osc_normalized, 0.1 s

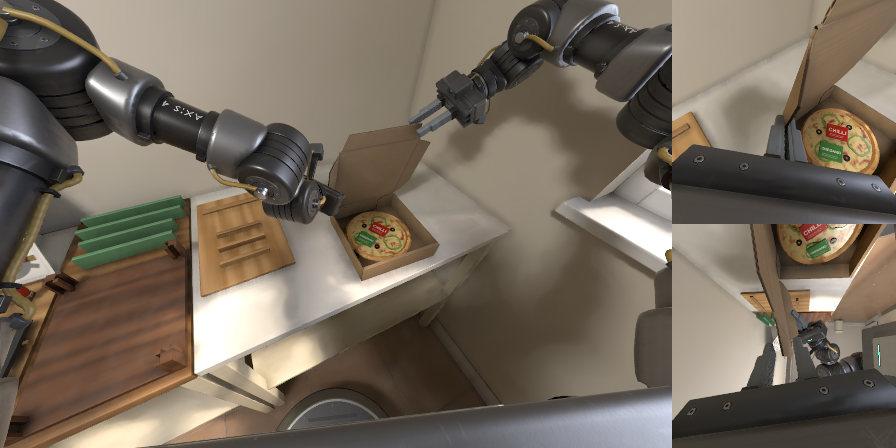R 628 -242 304, -8 83 -55, -93 -26 -26, 26. L 576 -29 172, 77 -33 -54, -50 -84 -21, 2. Base. Head -5 47. Camera 130 -7 524, 68 -6 -73, -9 -100 0

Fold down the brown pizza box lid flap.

[0.000, 0.002, -0.003, 0.000, 0.000, 0.000, 0.57, 0.000, 0.000, 0.000, 0.000, 0.000, 0.000, 0.94, 0.000, 0.000, 0.000, 0.000, 0.000]
